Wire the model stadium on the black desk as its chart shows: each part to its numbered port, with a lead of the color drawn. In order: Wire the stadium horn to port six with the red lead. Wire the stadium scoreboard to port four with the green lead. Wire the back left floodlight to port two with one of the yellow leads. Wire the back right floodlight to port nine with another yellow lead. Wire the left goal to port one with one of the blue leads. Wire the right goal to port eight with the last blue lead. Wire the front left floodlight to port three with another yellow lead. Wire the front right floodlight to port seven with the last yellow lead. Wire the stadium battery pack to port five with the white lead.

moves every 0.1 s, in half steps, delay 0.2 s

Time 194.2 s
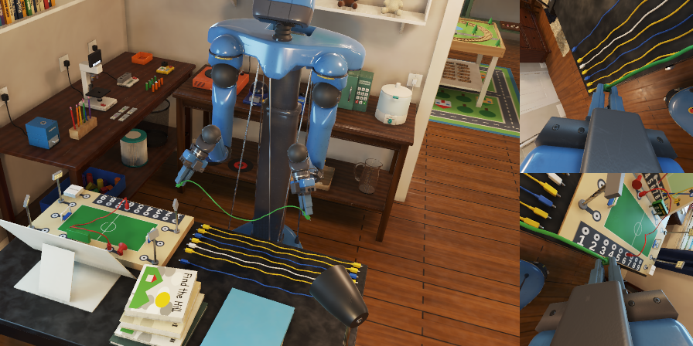C533 R439789655451580465426440468012e476797734 L564789618522580444456560567012e577797703

B500443500
B500441500
B500440499
B500442499
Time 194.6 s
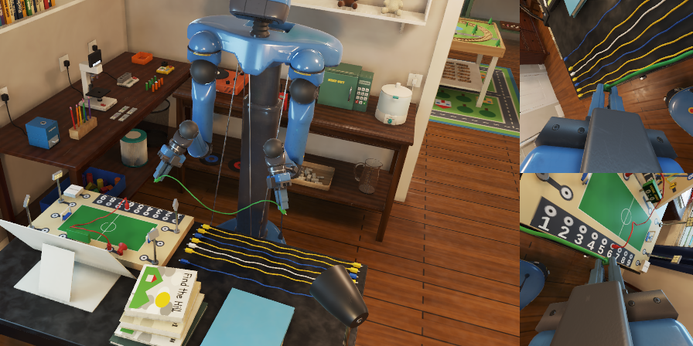C533 R416789662451580465426441468012e452797741 L541789625522580444456560567012e553797711

B500445500
B500450500
B500455500
B500461500
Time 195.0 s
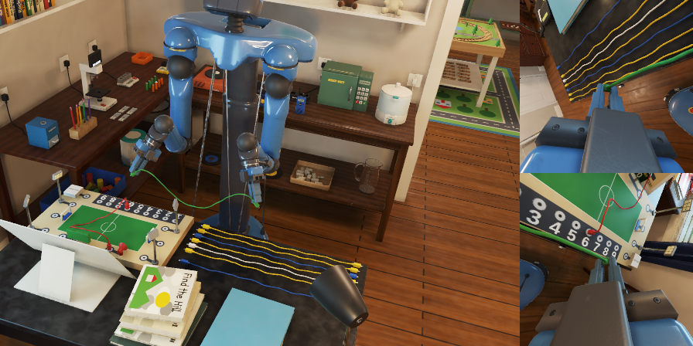C533 R392790670451580465426441468012e428797748 L517789632523580444456560567012e530797717

B500468500
B500476499
B500484500
hold
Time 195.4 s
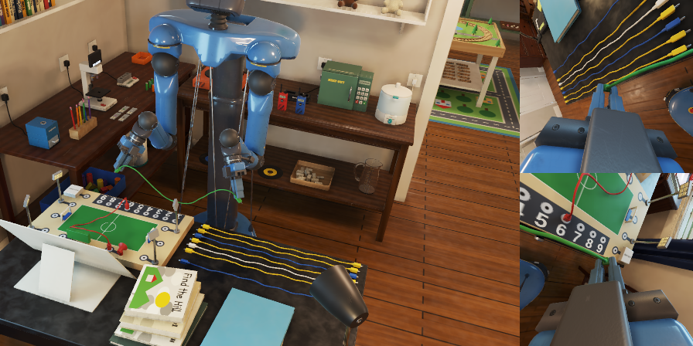C533 R377790674451580465426441468012e414797752 L502789636523580444456560567012e516797722

hold
hold
hold
hold
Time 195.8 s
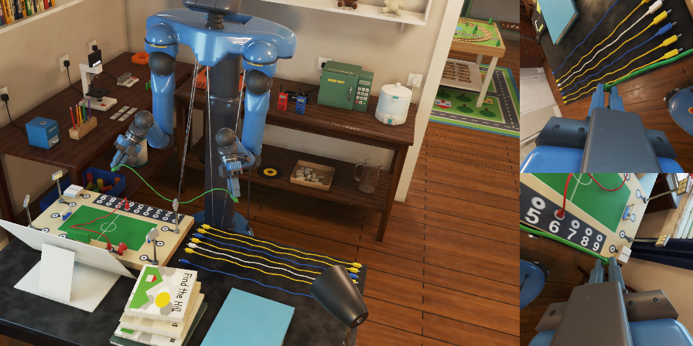C533 R377789674451580465426440468012e413797753 L502789637522580444456559567012e514797722

hold
R493500490497504497500 L489500503499498504500
R487500477495506491500 L477502507498496509500
R476502461492512486500 L458506513498492515500
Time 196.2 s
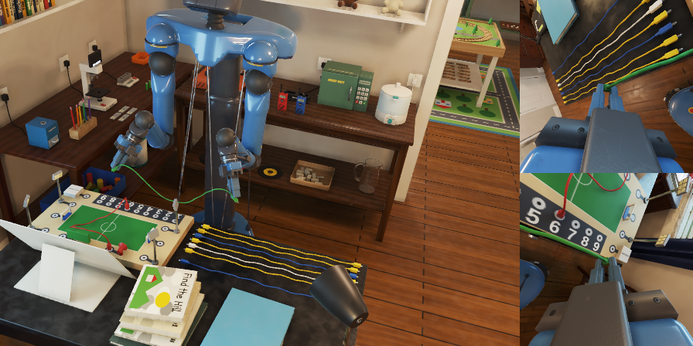C533 R376790673451580465425441470012e413797752 L500789637522580444455559567012e514797722

R465504446488516481500 L438508517498488520500
R458504437487518477500 L429508519497488524500
R456504438486518475500 L425508521497488526500
R458502437484518476500 L425508523498486528500
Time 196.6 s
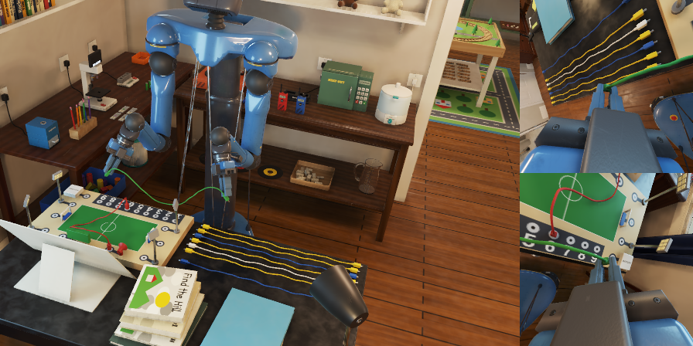C533 R369790662459584464415451483012e409795741 L488791640515581443442554561012e513797722

R459502435484520476500 L427508522500486527500
R459502435484520476500 L427508520502486527500
R458504437484518476500 L425508521502486527500
R458504437484518476500 L425508521504486526500
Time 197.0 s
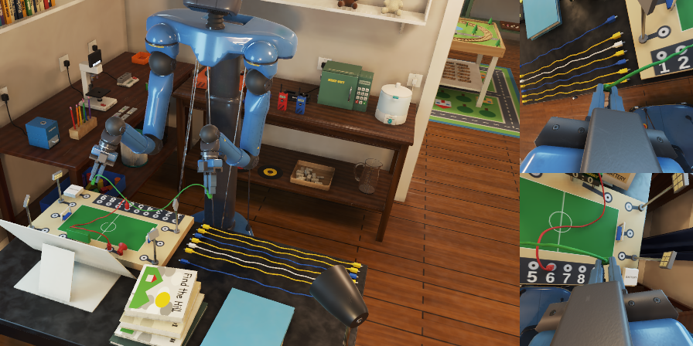C533 R360791648469586460406467501012e401791729 L472793645505583444426541554012e511797721

R462504436485520477500 L427508522506484525500
R468508436485518477500 L427508522505484524500
R476514434485518477500 L427508520506484521500
R479518431487516479500 L425508521506484521500
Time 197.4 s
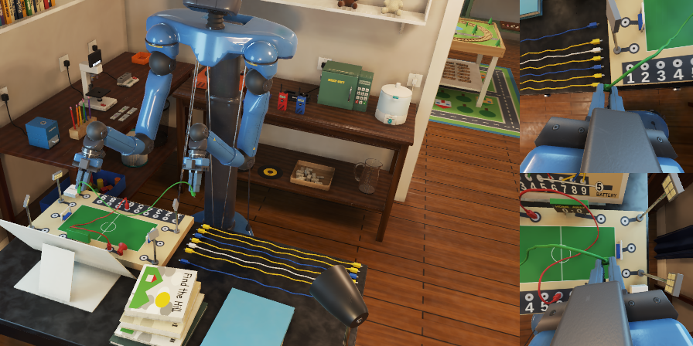C533 R351793634479586454403485517012e394786720 L456795650496584447414525545012e506796720

R478522427488514483500 L427508522506484521500
R479526423493508490500 L429508521504484522500
R481532424 L435506520502486520500
R485546436498500501500 L452504514501490516500
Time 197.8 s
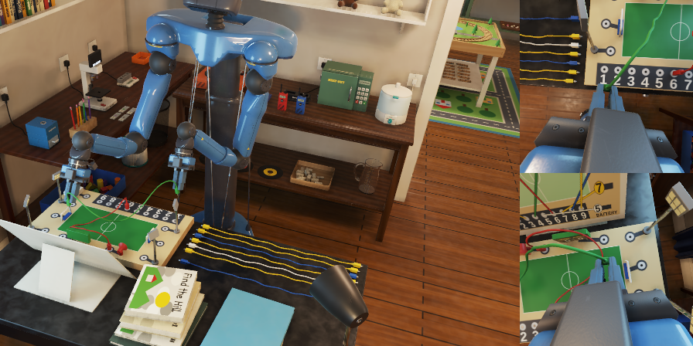C533 R346798618485585450404500528012e389780712 L439797655490586449406509534012e500795718

R487558452 L469504509502494512500
R493556469498500501500 L485502505
R499548482
R502534493 L500498500500500500500
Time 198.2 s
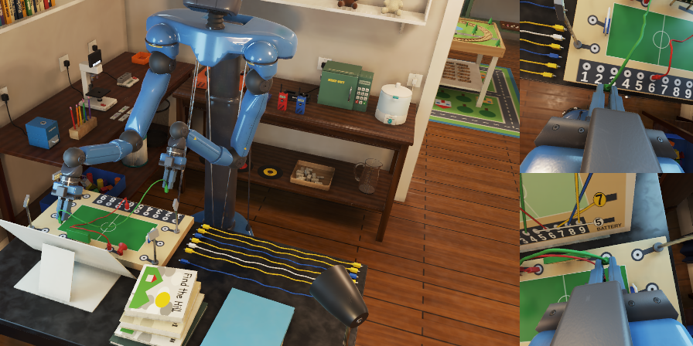C533 R343809607486585449404501528012e387775707 L432798657485585449404500528012e498794718

R502520499
R500508500
R500502500
hold
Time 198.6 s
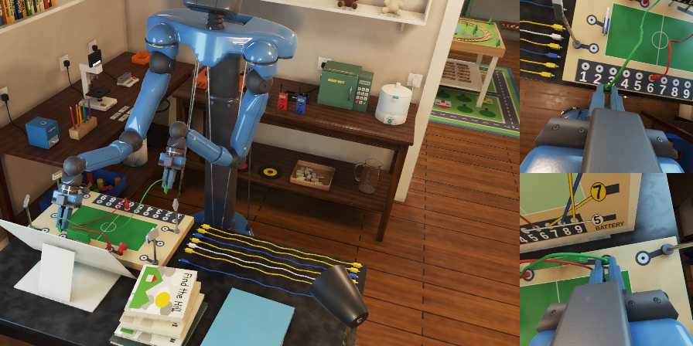C533 R343814606485585449404500528012e387775707 L432797657485585449404500528012e497794717

hold
R501500502
hold
hold
hold
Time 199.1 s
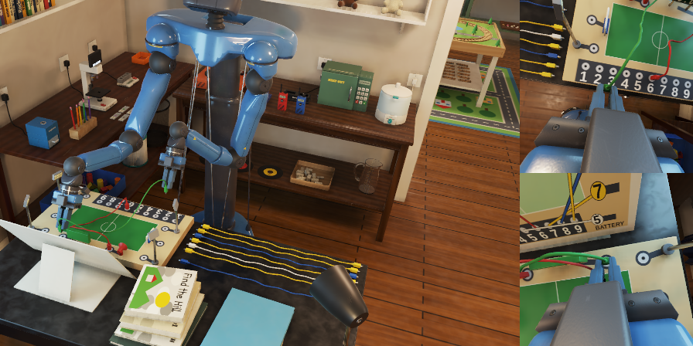C533 R343814606485585449404500528012e387775707 L432797657485585449404500528012e497794717

hold
hold
R502504499
R502510499
R502512501
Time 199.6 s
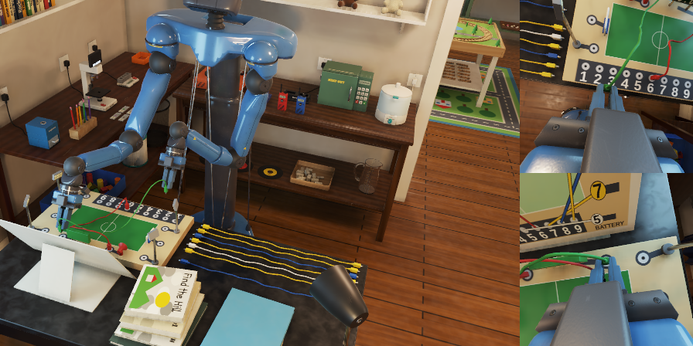C533 R343815606485585449404500528012e387775707 L432797657485585449404500528012e497794717

R502514501
R502516501
R501516502
R500516500
